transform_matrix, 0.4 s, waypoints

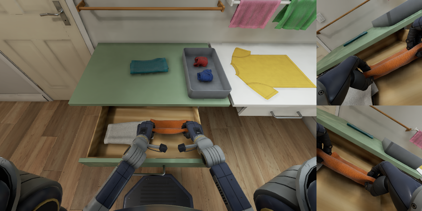R 390 -140 730, 29 21 -93, 96 -1 30, 5, tips 16 39 122, 21 58 125, 4 59 124, -13 60 120, -27 88 110. L 391 28 729, 29 -21 -93, -95 0 -30, 5, tips 16 -39 122, 21 -59 125, 4 -60 124, -13 -55 122, -27 -56 109. Base. Head 0 55. Camera 103 -1 1380, 57 0 -82, 0 -100 0
right matrix: -0.053 0.955 0.290 0.390 0.978 -0.008 0.207 -0.140 0.200 0.295 -0.934 0.730; gripper: 0.005; thumb: 0.016 0.039 0.122; index: 0.021 0.058 0.125; middle: 0.004 0.059 0.124; ring: -0.013 0.060 0.120; little: -0.027 0.088 0.110
left matrix: -0.066 -0.954 0.293 0.391 -0.978 0.003 -0.210 0.028 0.199 -0.301 -0.933 0.729; gripper: 0.005; thumb: 0.016 -0.039 0.122; index: 0.021 -0.059 0.125; middle: 0.004 -0.060 0.124; ring: -0.013 -0.055 0.122; little: -0.027 -0.056 0.109
base: 0.000 0.000 0.000
head: 0.000 0.961

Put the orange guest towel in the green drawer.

right matrix: -0.047 0.975 0.218 0.376 0.978 0.000 0.209 -0.140 0.203 0.223 -0.953 0.713; gripper: 0.000; thumb: 0.017 0.053 0.117; index: 0.020 0.046 0.120; middle: 0.004 0.057 0.123; ring: -0.013 0.059 0.120; little: -0.027 0.089 0.109
left matrix: -0.050 -0.973 0.224 0.377 -0.978 0.002 -0.210 0.029 0.204 -0.230 -0.952 0.712; gripper: 0.000; thumb: 0.018 -0.056 0.115; index: 0.020 -0.046 0.120; middle: 0.005 -0.057 0.123
